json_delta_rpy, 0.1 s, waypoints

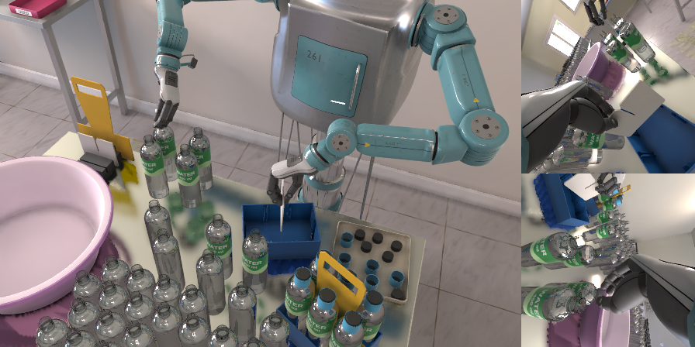R 443 -330 245, 42 -28 -87, 61 79 4, 15, tips 15 31 124, 21 62 125, 4 61 125. L 457 64 185, 18 3 -98, -45 89 -6, 0, tips 15 -40 124, 21 -53 125, 4 -53 126. Base. Camera 1123 385 1003, -61 -36 -71, -52 85 2

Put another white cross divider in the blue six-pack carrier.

{"right": {"position": {"x": 3.8, "y": -44.6, "z": -10.0}, "rotation": {"roll": 0.0, "pitch": 0.0, "yaw": -9.5}, "thumb": {"thumb_x": 0.0, "thumb_y": 0.1, "thumb_z": 0.0}, "index": {"index_x": 0.0, "index_y": 0.1, "index_z": 0.0}, "middle": {"middle_x": 0.0, "middle_y": 0.1, "middle_z": 0.0}}, "left": {"position": {"x": -6.7, "y": 26.4, "z": -2.0}, "rotation": {"roll": 0.2, "pitch": 0.4, "yaw": 4.5}, "thumb": {"thumb_x": 1.1, "thumb_y": -18.1, "thumb_z": -7.1}, "index": {"index_x": -1.2, "index_y": 9.9, "index_z": -4.2}, "middle": {"middle_x": 0.5, "middle_y": 6.8, "middle_z": -3.7}}, "base": {"forward": 0.1, "left": -0.2, "turn_left": 0.0}}
